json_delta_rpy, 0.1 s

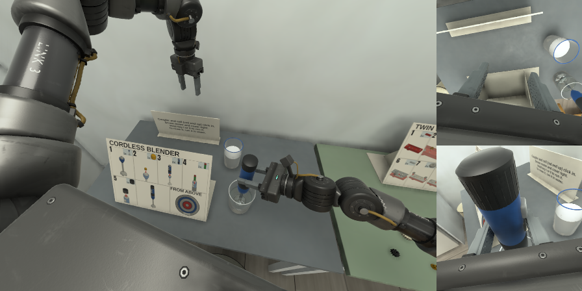R 408 49 252, 12 93 -35, 99 -13 0, 47. L 626 351 373, 0 0 -100, -20 -98 0, 64. Base. Head 22 50. Camera 121 29 727, 60 24 -77, 37 -93 0

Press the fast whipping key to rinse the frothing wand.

{"right": {"grip": 0.38}}
